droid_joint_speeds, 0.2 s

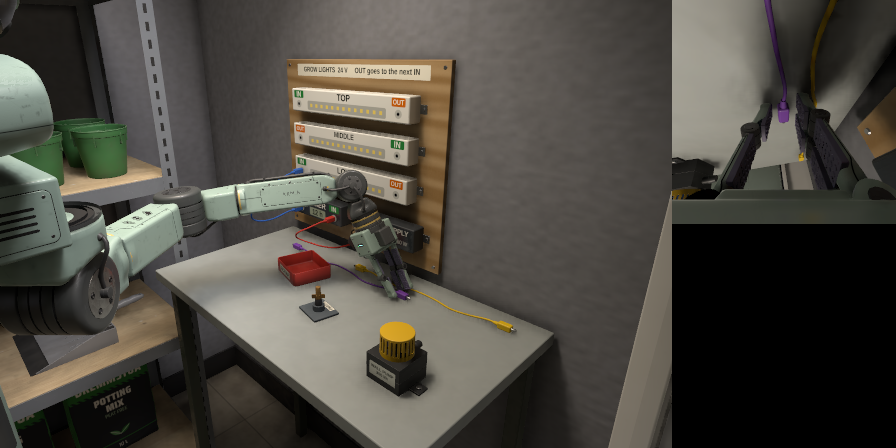R joints -42 88 85 82 -105 -72 60, 841 -103 825, 10 -47 -88, 98 -9 16, 28. Torso joints 610. Base. Camera 80 -639 1323, 68 64 -35, 68 -73 -2

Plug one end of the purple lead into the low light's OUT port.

[0.00, 0.00, 0.00, 0.02, 0.01, 0.01, -0.02, 1.00, 0.000, 0.000, 0.000, 0.00]
